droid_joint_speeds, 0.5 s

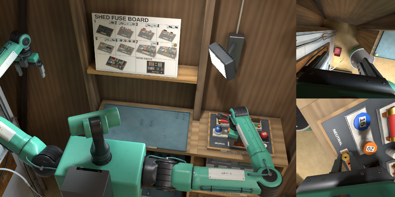R joints 33 94 -32 110 -87 89 122, 437 -561 49, 1 -1 -100, 97 -25 1, 22. L joints 152 62 -126 89 116 -111 23, 499 477 342, 0 0 -100, 0 -100 0, 110. Torso joints 495. Base. Camera -673 -312 1387, 71 12 -69, 15 -99 -2

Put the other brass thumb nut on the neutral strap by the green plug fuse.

[0.00, -0.01, 0.00, 0.00, 0.00, 0.00, 0.01, 0.66, 0.00, 0.00, 0.00, 0.00, 0.00, 0.00, 0.00, 0.00, 0.000, 0.000, 0.000, 0.000]
